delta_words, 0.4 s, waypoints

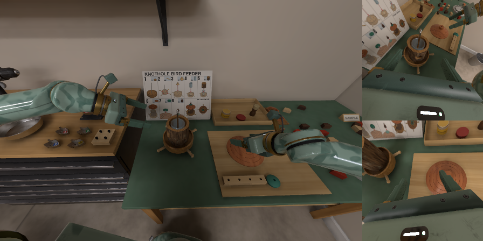R 251 394 299, -20 72 66, 96 0 29, 83. L -132 293 332, 77 56 29, 34 2 -94, 100. Base. Camera 554, 0 70 72, 100 0 0

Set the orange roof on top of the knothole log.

R right 71 down 59 near 1 tipnear 2 cw 21 tipright 1 L right 0 B500500500
